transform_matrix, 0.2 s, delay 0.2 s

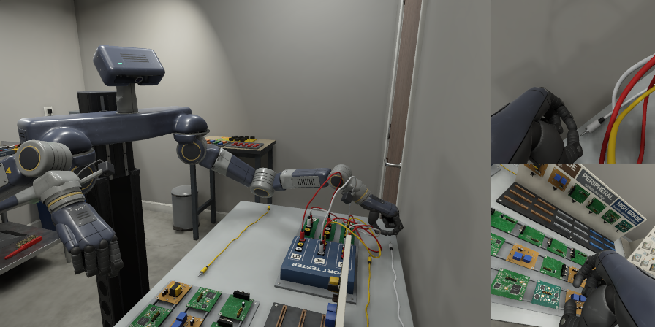R 417 -306 159, 0 1 -100, 100 9 0, 10, tips 17 29 107, 18 64 108, 7 43 74, -10 41 66, -21 39 60. L 712 455 29, 24 9 -97, -93 -25 -26, 0, tips 17 -39 106, 19 -51 107, 6 -44 68, -10 -41 61, -21 -40 55. Base. Camera 952 -534 508, -62 74 -26, 77 64 0
right matrix: -0.091 0.996 -0.002 0.417 0.996 0.091 0.005 -0.306 0.005 -0.001 -1.000 0.159; gripper: 0.010; thumb: 0.017 0.029 0.107; index: 0.018 0.064 0.108; middle: 0.007 0.043 0.074; ring: -0.010 0.041 0.066; little: -0.021 0.039 0.060
left matrix: 0.269 -0.932 0.243 0.712 -0.963 -0.254 0.091 0.455 -0.023 -0.258 -0.966 0.029; gripper: 0.000; thumb: 0.017 -0.039 0.106; index: 0.019 -0.051 0.107; middle: 0.006 -0.044 0.068; ring: -0.010 -0.041 0.061; little: -0.021 -0.040 0.055
base: 0.000 0.000 0.000

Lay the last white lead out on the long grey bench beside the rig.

right matrix: -0.091 0.996 -0.001 0.417 0.996 0.091 0.005 -0.306 0.005 -0.001 -1.000 0.159; thumb: 0.018 0.029 0.107; index: 0.018 0.065 0.108; little: -0.022 0.039 0.059
left matrix: 0.268 -0.938 0.220 0.720 -0.963 -0.257 0.079 0.435 -0.018 -0.233 -0.972 0.027; thumb: 0.017 -0.041 0.105; index: 0.019 -0.050 0.107; ring: -0.010 -0.040 0.061
